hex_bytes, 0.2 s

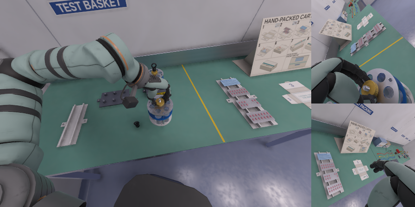R 289 50 153, 0 100 0, 81 0 59, 81, tips 13 -31 89, 18 110 90, 3 110 91. L -2 281 224, 0 100 0, -89 0 -46, 22, tips 13 -21 104, 20 -56 106, 5 -55 106. Base. Camera 463, -5 80 60, 100 6 0

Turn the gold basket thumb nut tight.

8047FD7FF8008008000008008008008008008008008008007FD803801800800800E868197FF7FF80080080080080080080C7DF806
